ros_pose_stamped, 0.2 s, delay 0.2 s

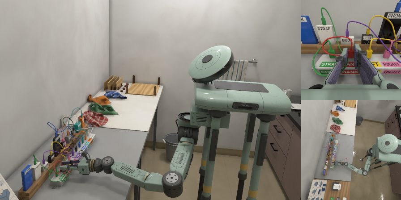R 873 215 880, 99 -1 -15, -1 -100 -1, 16. Base. Camera 281 1556 1734, 10 -94 -31, -99 -12 4
pose: {position: {x: 0.8731, y: 0.2154, z: 0.8801}, orientation: {x: 0.758, y: -0.004, z: 0.653, w: 0.000}}
gripper: {position: 0.0164}
base: {forward: 0.0000, left: 0.0000, turn_left: 0.000}

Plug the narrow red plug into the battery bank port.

pose: {position: {x: 0.8740, y: 0.2158, z: 0.8811}, orientation: {x: 0.763, y: -0.002, z: 0.647, w: 0.003}}
gripper: {position: 0.0299}
